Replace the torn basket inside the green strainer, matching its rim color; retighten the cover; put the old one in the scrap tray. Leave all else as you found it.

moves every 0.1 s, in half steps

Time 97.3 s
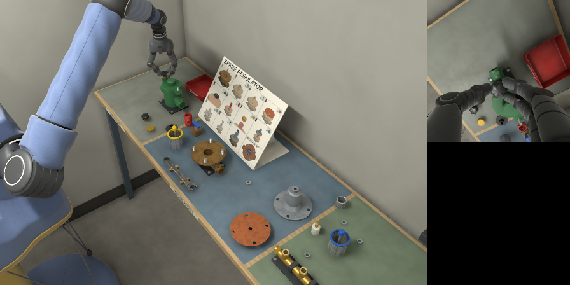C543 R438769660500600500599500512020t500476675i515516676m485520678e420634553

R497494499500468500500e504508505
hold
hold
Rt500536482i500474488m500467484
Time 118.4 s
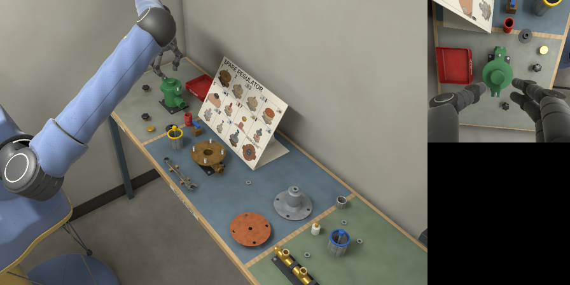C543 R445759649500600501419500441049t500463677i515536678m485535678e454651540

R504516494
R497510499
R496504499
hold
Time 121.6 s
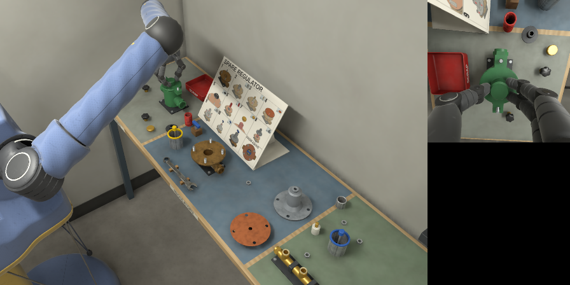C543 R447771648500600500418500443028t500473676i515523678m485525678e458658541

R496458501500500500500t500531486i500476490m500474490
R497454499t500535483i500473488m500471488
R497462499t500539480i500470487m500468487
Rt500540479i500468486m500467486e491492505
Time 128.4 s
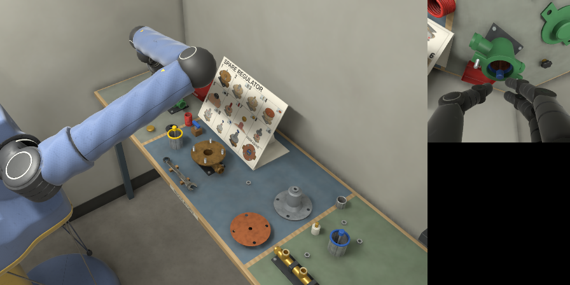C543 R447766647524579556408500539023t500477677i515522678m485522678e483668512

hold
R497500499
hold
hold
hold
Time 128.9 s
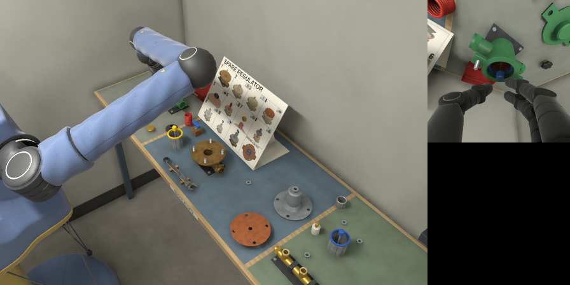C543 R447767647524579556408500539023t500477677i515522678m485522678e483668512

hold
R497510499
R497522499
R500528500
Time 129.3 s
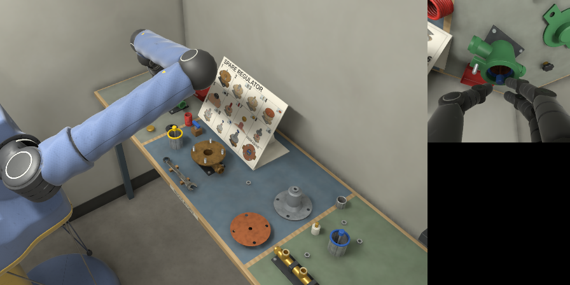C543 R447770647524579556408500539023t500477677i515522678m485522678e484670512

R500524500
R497520499
R497514499
hold
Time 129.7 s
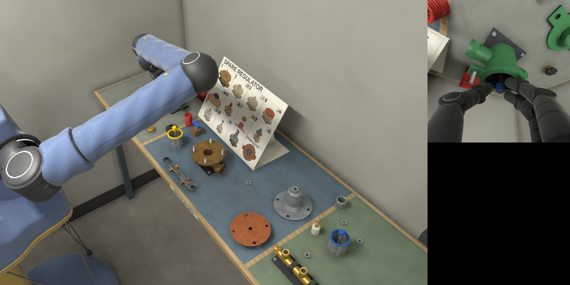C543 R448774647524579556408500539023t500477677i515522678m485522678e485673513

hold
hold
R496500501t500505500i500494500m500495500
R496504501e500502500
Rt500505500m500495500
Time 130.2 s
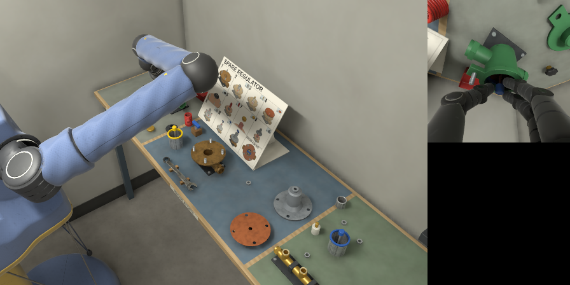C543 R448775647524579556408500539014t500481677i515517678m485518678e485673513

R497502499t500505500i500501500m500495500
R497502499t500505500m500495500
R497500499t500500499m500495500
R496486499500500500500t500501500i500499500m500499500
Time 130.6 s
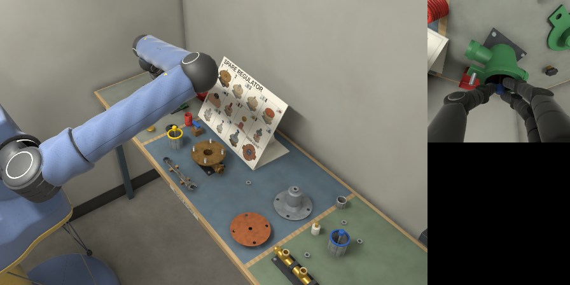C543 R448775647524579556408500539010t500483677i515517678m485514679e485673513

R496466499t500508497i500494498m500495498
R496440501t500516494i500488496m500491496
R498422501t500512495i500490496m500492496e491462486
R498408501t500507497i500494498m500494498e486450483
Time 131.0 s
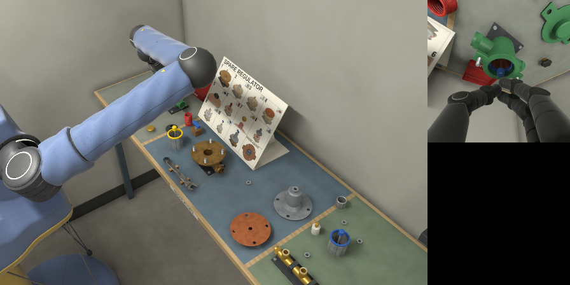C543 R448762647524579556408500539000t500494673i515509675m485507676e484667511

R498398501t500503499i500497500m500496499e485448480
R501392504t500495504i500503503m500502502e485452480
R509398510t500497504i500501503m500500502e484458484
R533432530498498501500t500498503i500499502m500499502
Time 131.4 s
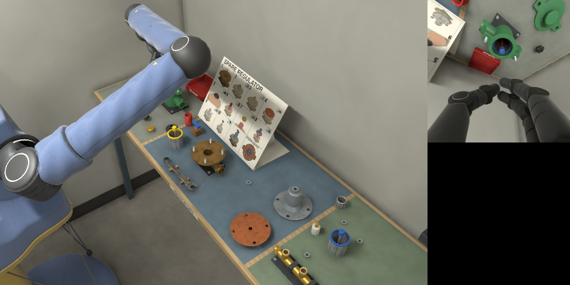C543 R450740648524579556408500539000t500491676i515510678m485508678e480656506

R540472533t500501501i500496501
R523498520498500501500t500505498i500496499m500496499
R503500503t500513495i500491496m500491496
Rt500513494i500491495m500490495
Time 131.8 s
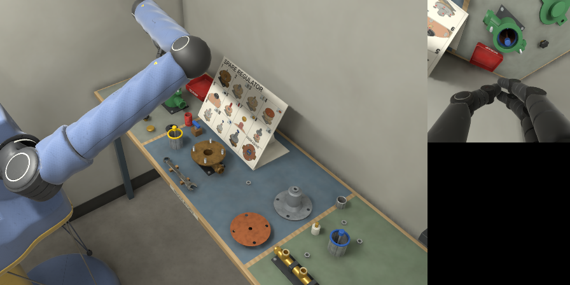C543 R455739652523580555408500539000t500495676i515506677m485506678e480656507

Rt500509496i500494497m500493497
Rt500502499i500498499m500497499
Rt500499500i500501500m500499500
Rm500499500
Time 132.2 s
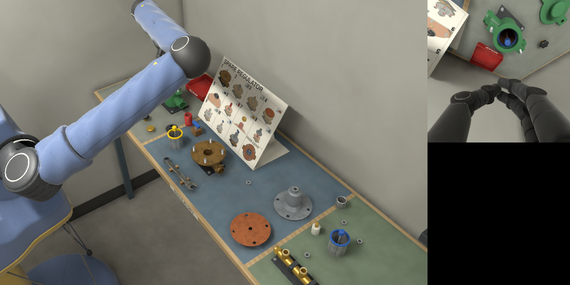C543 R455739652523580556408500539000t500493676i515507677m485506678e480656507

hold
R496496499t500501500i500499500
hold
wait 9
R487518494t500500499
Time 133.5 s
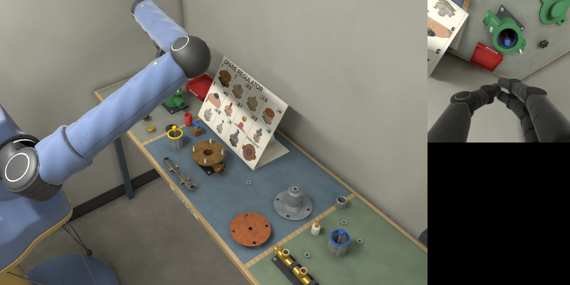C543 R454739652523580556408500539000t500493676i515507678m485506678e480656507

R479542488t500497500i500503500m500503500
R474560483502500499500t500490501i500509501m500510500
R471566482502502499500t500485501i500514501m500515500e511530509
R474566485t500486500i500512500m500513500e510530512
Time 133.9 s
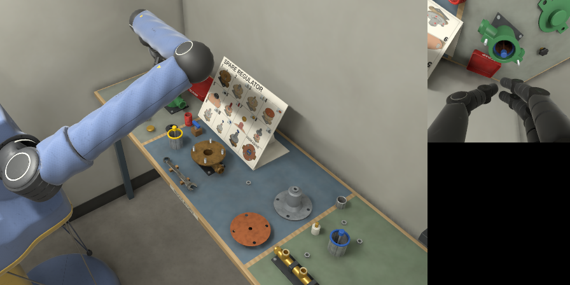C543 R450751649524579556408500539007t500485677i515514678m485514678e482661509

R478560490i500508500e511534513
R487552494e511532509
R492542496t500499500
R495530497
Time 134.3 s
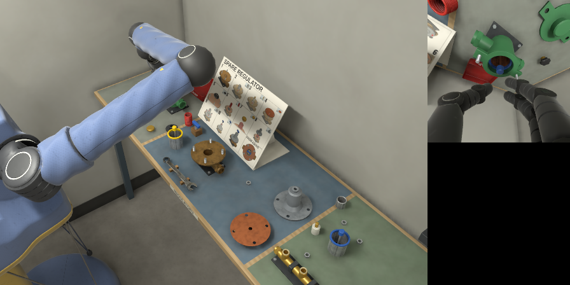C543 R447763647524579556408500540023t500476676i515522678m485522678e483667511

R496520499
R498510501
R498504501
hold
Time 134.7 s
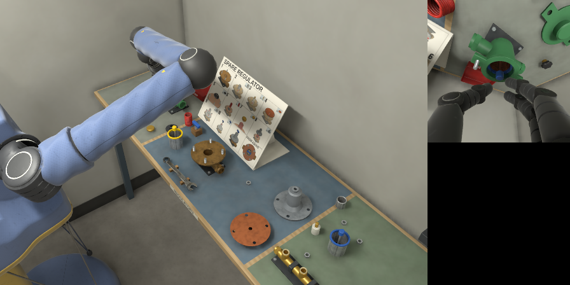C543 R447767647524579556408500539023t500476676i515522678m485522678e484669512

hold
hold
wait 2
R497516497
R496532495
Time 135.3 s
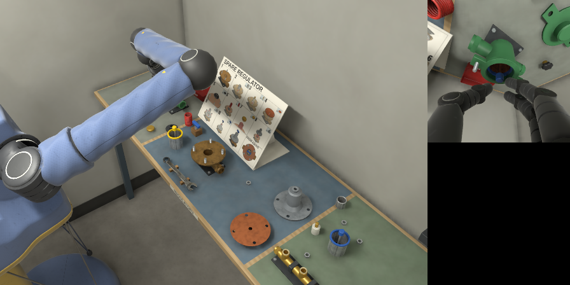C543 R447769647524580556408500539023t500476676i515522678m485522678e484670512

R498536494501500497500
R499524496e505516503
R497512497e504508499
hold
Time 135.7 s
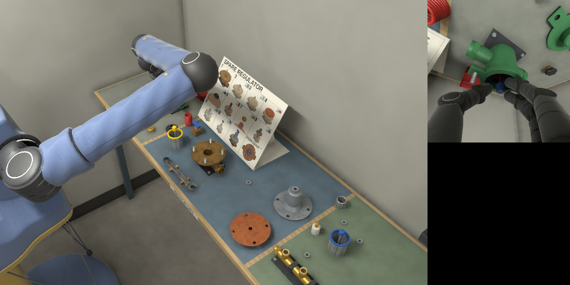C543 R447774646524579556408500539023t500476676i515522678m485522678e485673513

hold
R496500501t500504500i500496500m500496500
R498504501i500495500m500495500
R498504501t500504500i500495500
R497502499t500504500i500495500m500495500
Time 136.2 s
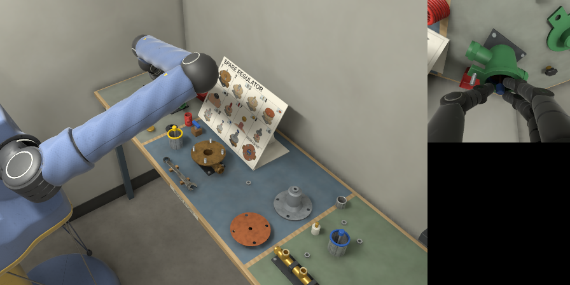C543 R448775646524579556408500539015t500480676i515517678m485518678e485673513

R496502499t500504500i500495500m500495500
Rt500504500i500499500m500495500
Rt500502499i500498499m500498499
Rt500509496i500494497m500493497
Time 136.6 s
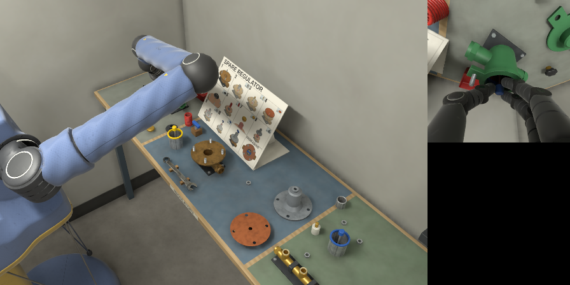C543 R447775646524579556408500540010t500482677i515515678m485515679e485674513

Rt500516493i500488495m500487494
Rt500518492i500487495m500485494
R497496499m500485494
R497484499
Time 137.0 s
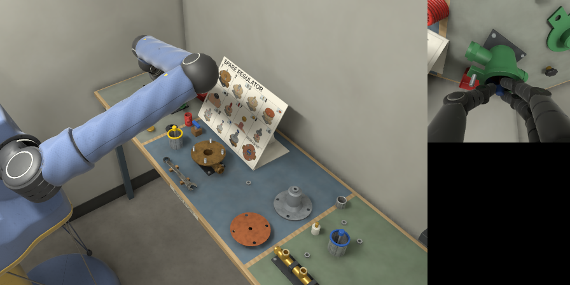C543 R447775646524579556408500539006t500485676i515512677m485514678e485674513

R498472501t500514494i500490497m500487495
R496458501500500500500t500512495i500492497m500489496
R496452499t500511495m500490496e496476489
R497448499t500513494i500491496m500488495e494474489
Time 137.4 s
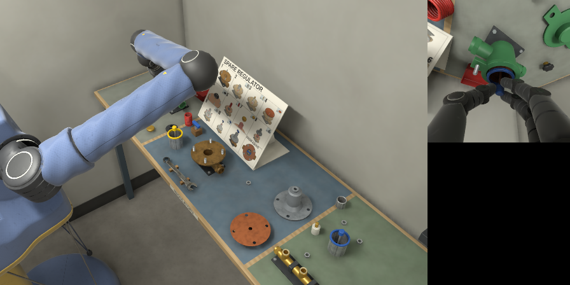C543 R447768646524579556408500539006t500484676i515512677m485514678e484670511

R498450501t500515494i500489496m500487495e494476489
R496456501t500517492i500488495m500485494
R496460501
R497476499
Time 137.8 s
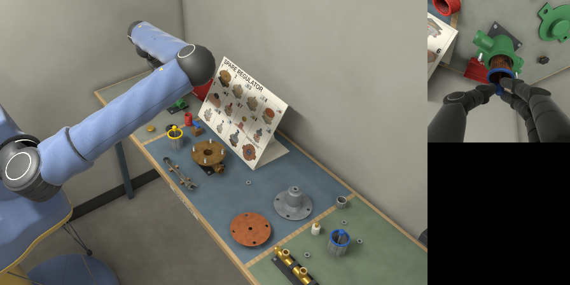C543 R447759646524579556408500539006t500485676i515512677m485514678e483664510

R497490499
hold
hold
R498478501
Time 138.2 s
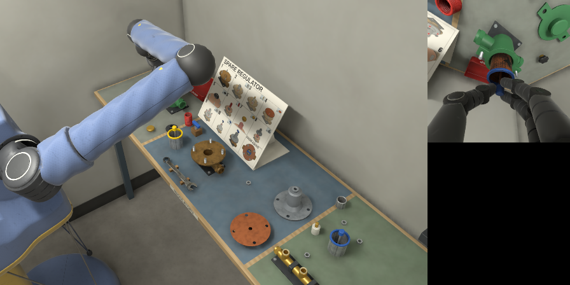C543 R447758646524579556408500539006t500485676i515512677m485514678e483664509

R498454501
R498430501e491468486
R501422504e489464485
R527438525498498501500e492484496
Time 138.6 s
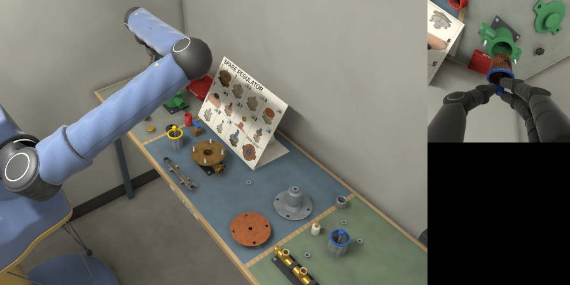C543 R449743647524579557408500539006t500485676i515512677m485514678e480657507

R557470547496496501500e499508511
R576504562496496499500e505530523
R579526563496498499500e505538530
R574538562498498501500e505542534
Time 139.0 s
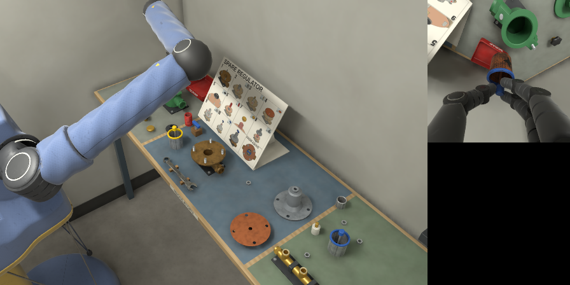C543 R465746660522582554407501537006t500485676i515512677m485514678e480661511

R572536561498496501500e503542535
R568540556497496499500e500544538
R562542549e500544538
R548546539499498498500e500542534
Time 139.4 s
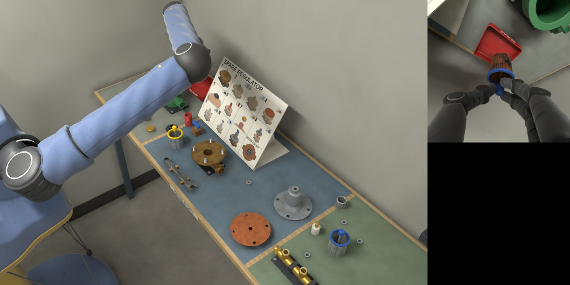C543 R480755672520583552406501535006t500485676i515512677m485514678e480669519

R534550527e502540527
R515548514e505536515
R503542503
R497532499
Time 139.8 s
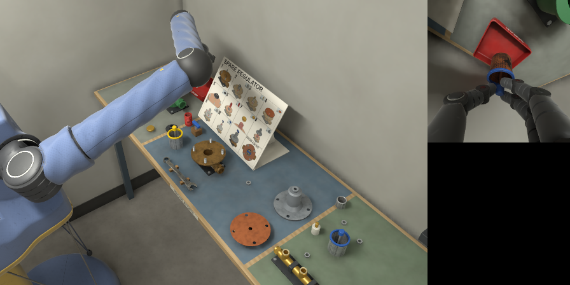C543 R484766674520583552406501534006t500485675i515512677m485514678e480675523

R496522499
R496512499
hold
hold
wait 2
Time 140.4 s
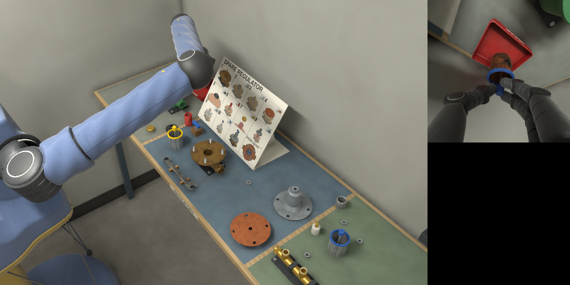C543 R484768674520583552406502534006t500485675i515512677m485514678e481677523

hold
hold
R496516499
R496534499
R498544501
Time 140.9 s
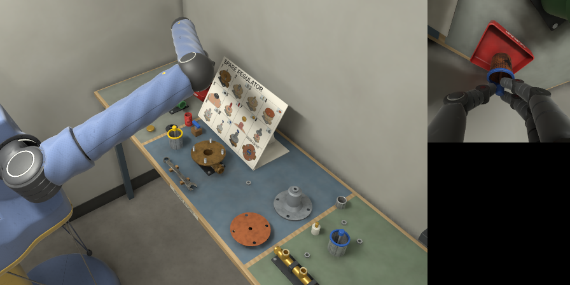C543 R484774674520583552406502534006t500485675i515512677m485514678e482680524

R498540501
R496532499e502520508
R496520499
hold
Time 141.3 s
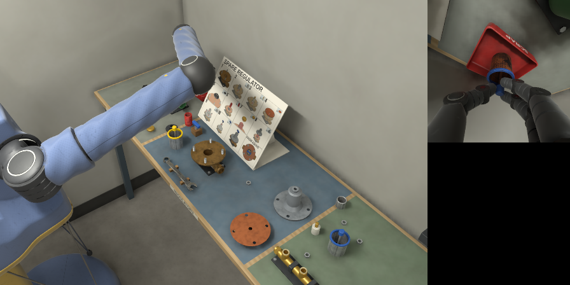C543 R484781674520583552406502534006t500485675i515512677m485514678e482683525

R497500499
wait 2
Rt500508497i500494498m500492497
Rt500499500i500499500m500499500
Rt500498500i500502500m500501500
Rt500498500i500503500m500503500
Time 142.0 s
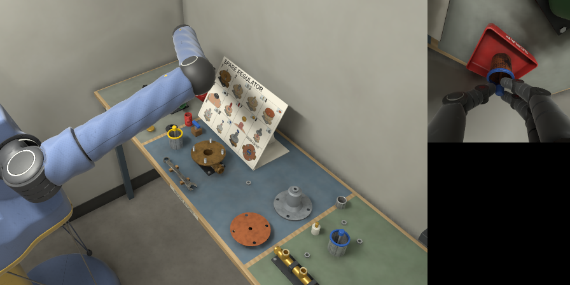C543 R484780674520583552406502534009t500483676i515513677m485515678e482683525

R498500501t500497500i500504500m500504500
Rt500492500i500510500m500509499
Rt500492500i500511500m500510499
Rt500494501i500508501m500507500
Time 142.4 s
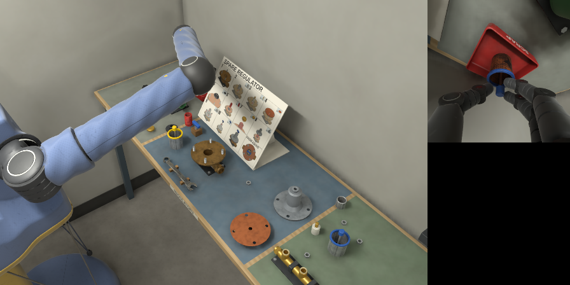C543 R484781674520583552406502534023t500476676i515521677m485523677e482684525

hold
Rm500500501
R497486499t500499500
R497470499
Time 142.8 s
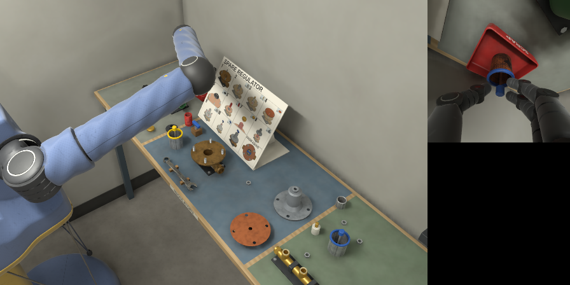C543 R484780674520583552406502534029t500474677i515525678m485526678e482683524

R492448496
R484432488
R472420478e495456483
R459418463500502500500e494448475
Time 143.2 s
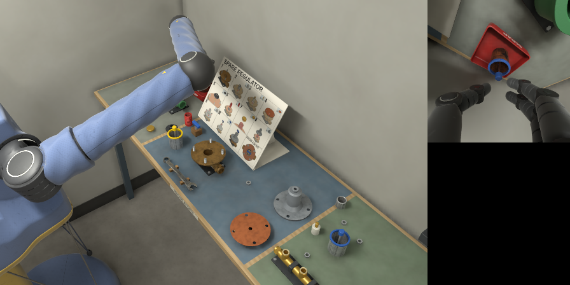C543 R481767672520583553406502534030t500473676i515525678m485525678e482676521

R451416451500504500500
R448422441498504501500
R459430431498506501500
R476444417496510501500e508460445
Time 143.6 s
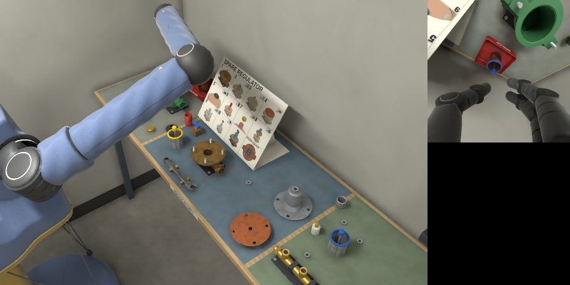C543 R471751659523582552407502537030t500473676i515525678m485525678e482665511

R495456407496512501500e513468437
R515470401496514501500e519478429
R528484399496516501500e522488426
R537492400494516502500e522496426
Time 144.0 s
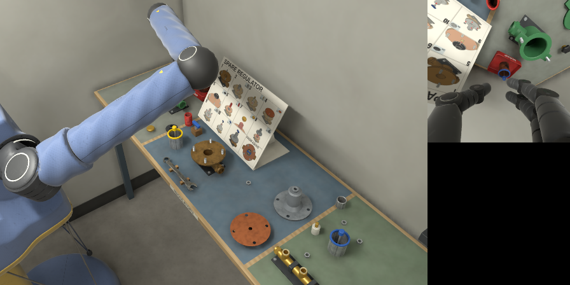C543 R474744638527583549412502547030t500473676i515525678m485525678e486658495

R542496403494516502500e522502426
R545496404496516499500e521504426
R545498404496516499500e520504424
R544498402496518499500e517506423
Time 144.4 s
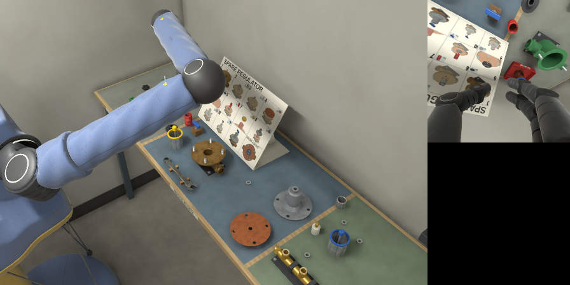C543 R484743617532584543417502556030t500473676i515525678m485525678e490658478

R545498404497518499500e515508422
R545500404497516499500e514512420
R545498404498516501500e504494419
R545498404497518499500e495480418
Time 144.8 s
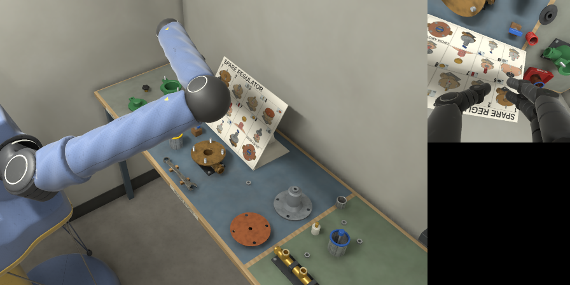C543 R494744595537584539425503566030t500473676i515525678m485525678e492658460

R542496403497516499500e495492420
R543498404497516499500e504512419
R545498404497518499500e506522420
R545500404499518498500e504526419
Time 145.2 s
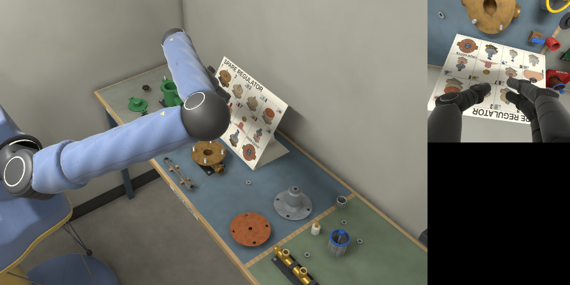C543 R504744574543584533434504575030t500473676i515525678m485525678e491659442

R544498406499516498500e501528418
R543496404499516496500e499528418
R543496404499516496500e497532423
R543496404499516496500e495536420
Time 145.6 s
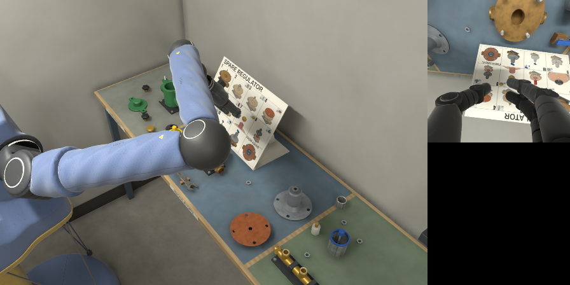C543 R515744553548583528443505582030t500473676i515525678m485525678e491664424

R544498406499516496500e493540420
R545496406501516496500e490540421
R543498404501518496500
R544496406501516496500e486544423
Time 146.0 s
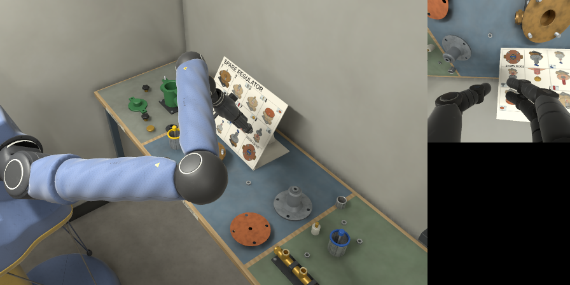C543 R525744531553582523453505588030t500473676i515525678m485525678e488673406

R545500406501516496500e480538424
R548500407501516496500e476534424
R551502408501516496500e473530429
R554506412501516497500e475536435
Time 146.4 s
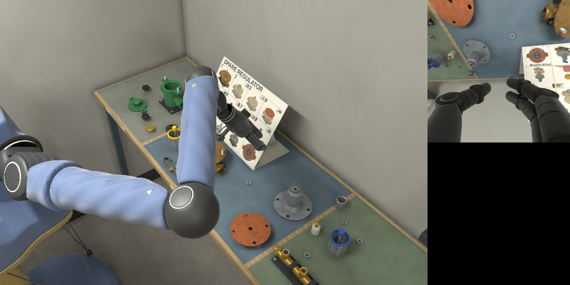C543 R536745511557580518464505593030t500473676i515525678m485525678e483680389

R559508414501516497500e477540440
R561512415501516497500e479544446
R562514419501516496500e482550449
R565518421501516496500e487558458
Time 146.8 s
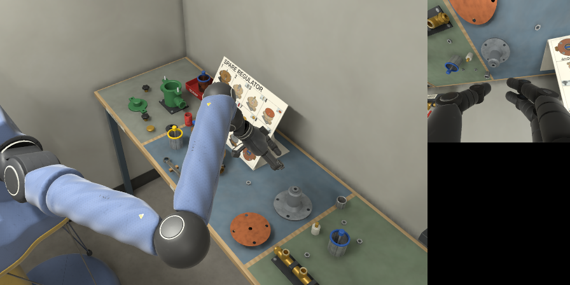C543 R550748492559579513475503597030t500473676i515525678m485525678e478689377

R567520422501516497500e488560464
R571520425499514498500
R569520428501514497500
R568520430501514497500
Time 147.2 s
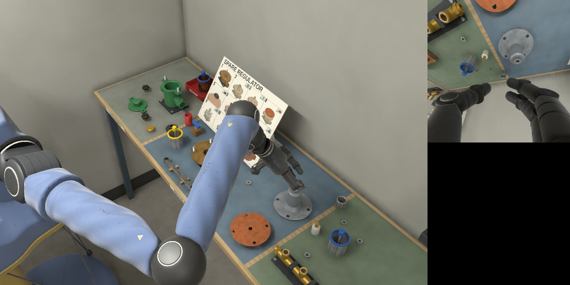C543 R565753475561579508485502599030t500473676i515525678m485525678e476701371

R566520431501514497500e494560481
R566518431501514496500
R565520429501514496500
R563520434501514496500
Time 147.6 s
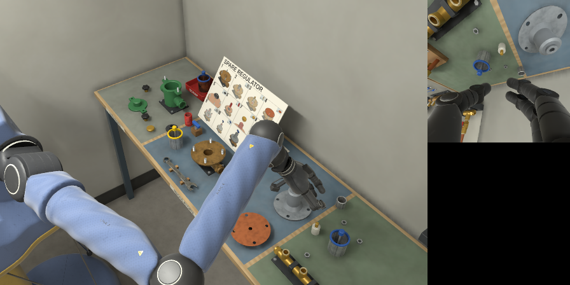C543 R580759460562579503495501600030t500473676i515525678m485525678e474711367

R558520439501512496500
R552520446501510496500
R542522455501508497500
R530524467501506497500
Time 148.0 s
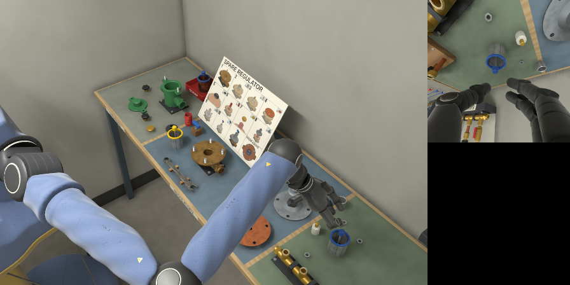C543 R592765448563578499502500600030t500473676i515525678m485525678e473716365

R519524479501506497500
R507522489
R501514497499500498500
R498506501
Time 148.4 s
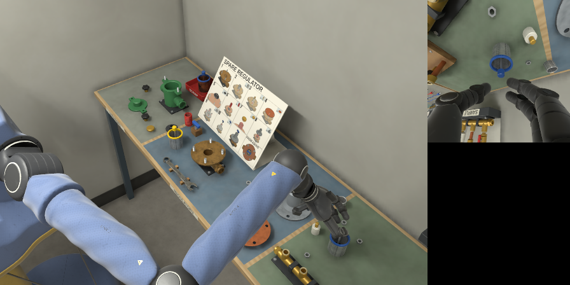C543 R595770444563578497505500600030t500473676i515525678m485525678e473718364

R496500501
hold
hold
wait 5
R498494501
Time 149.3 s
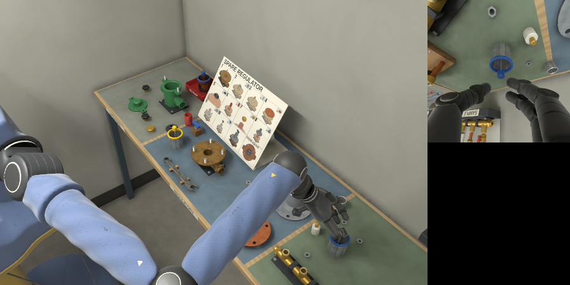C543 R595771445563577497505500600030t500473676i515525678m485525678e472718364

hold
hold
R498510501
R503526501
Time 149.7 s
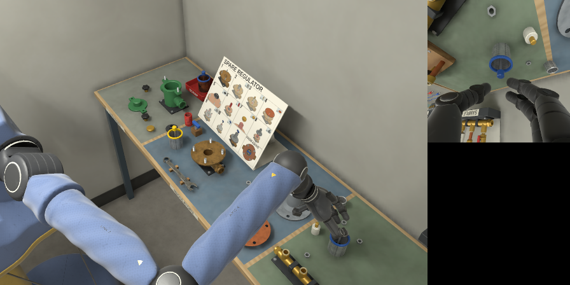C543 R595772445563577497505500600030t500473676i515525678m485525678e473718364

R503534501
R498532501
R496526499
R496516499
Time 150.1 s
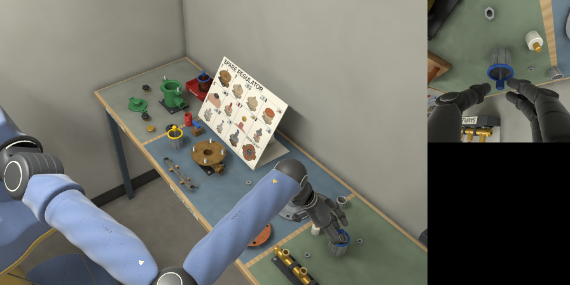C543 R596779445563577497505500600030t500473676i515525678m485525678e472719364

R496508499
hold
hold
hold
Rt500505500i500495500m500494500
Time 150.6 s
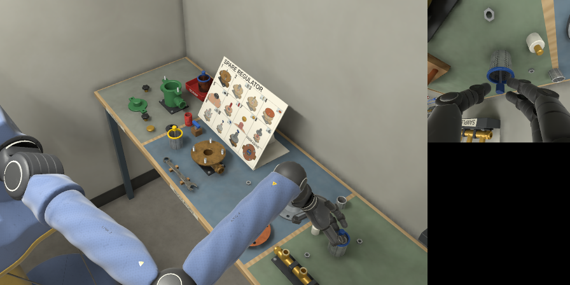C543 R596781445563577497505500600030t500473676i515525678m485525678e472720364

hold
Ri500495500m500494500
Rt500505500i500495500m500494500
Rt500505500i500495500m500494500
